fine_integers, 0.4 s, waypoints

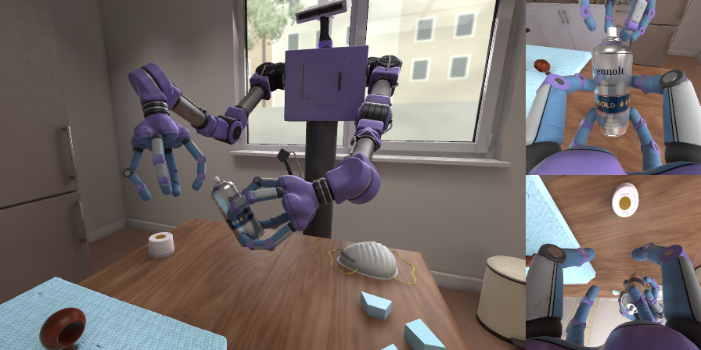R 739 -360 197, 22 27 -94, -43 89 16, 95, tips 0 -57 179, 57 0 179, 0 57 179, -57 0 179. L 726 -185 129, 9 -93 -37, -68 -33 65, 83, tips 0 52 177, 49 -7 177, 5 -50 177, -48 5 177. Camera 1252 -22 348, -96 -21 -20, -21 98 0
73855,-35998,19691,-6028,27752,3232,9500,0,-5746,17874,5736,20,17853,23,5714,17896,-5714,-11,17901,72647,-18488,12867,18743,-6779,5863,8278,0,5212,17726,4945,-695,17663,547,-5026,17730,-4756,508,17656

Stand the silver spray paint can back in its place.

73710,-29083,25755,-5469,26694,4518,9497,0,-5753,17872,5748,15,17847,23,5721,17890,-5729,-11,17897,72650,-18482,12940,18762,-6758,5861,6735,200,2912,16926,2173,1735,16521,-1788,-2126,16426,-2099,-1792,16455
